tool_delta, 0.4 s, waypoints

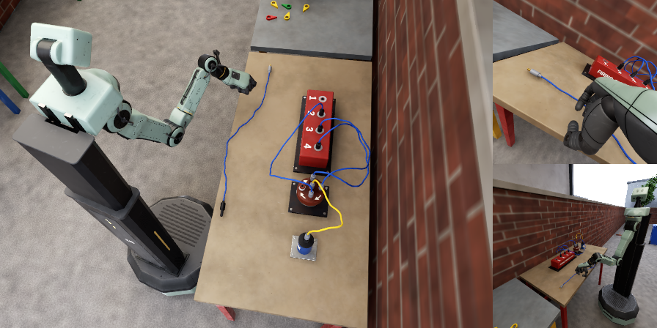R -96 1431 1196, 6 99 16, 99 -3 -15, 14, tips 22 33 128, 23 80 130, 8 52 89, -13 49 80. Base. Camera 2345, -5 88 48, 100 6 0

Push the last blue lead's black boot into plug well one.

R357485460500482501501t500500500i500500500m500500500r500500500
